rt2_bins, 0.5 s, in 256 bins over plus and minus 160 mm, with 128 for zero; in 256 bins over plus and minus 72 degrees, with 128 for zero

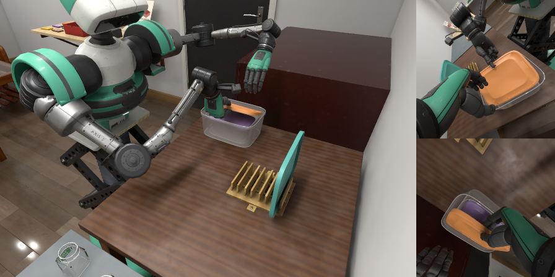R 372 252 948, 1 94 -35, 2 -35 -94, 0, tips 14 41 124, 23 54 125, 6 53 125, -10 43 56, -22 42 51. L 417 364 996, 0 0 -100, 2 100 0, 50, tips 15 -14 125, 21 -79 125, 4 -80 125, -12 -80 122, -28 -82 110. Base. Camera 740 -557 1427, -40 71 -58, 87 49 0

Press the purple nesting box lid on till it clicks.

0 128 125 128 128 128 128 255 128 128 128 128 128 128 128 128 128 128 128 128 128 128 128 128 128 128 128 128 128 120 128 128 128 128 128 128 128 128 128 128 128 128 128 128 128 128 128 128
